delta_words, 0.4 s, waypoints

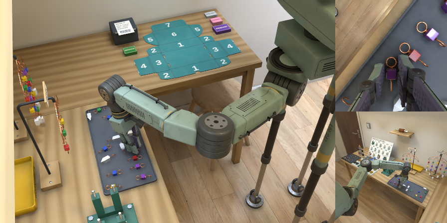R -157 951 789, 17 98 -12, -55 -1 -84, 19. Base. Camera 983, -3 71 71, 100 4 0

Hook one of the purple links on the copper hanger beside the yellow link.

R down 4 tipaway 0 B500500500
